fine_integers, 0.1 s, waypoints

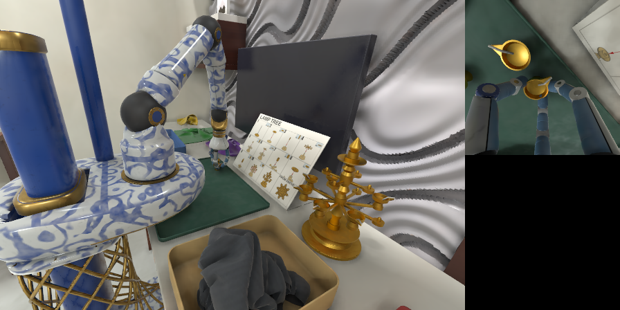R 392 237 816, 0 0 -100, 25 -97 0, 29, tips 0 -36 147, 14 8 148, -13 8 148. Base. Camera -2 -592 1255, 45 80 -39, 88 -48 4
39188,23712,81569,31138,3960,19,2901,0,-3566,14672,1377,819,14778,-1339,846,14779,0,0,0

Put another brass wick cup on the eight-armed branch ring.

39624,22741,84240,31144,3960,38,1428,0,-2082,14200,5,-154,13956,42,-79,13983,35,6,0
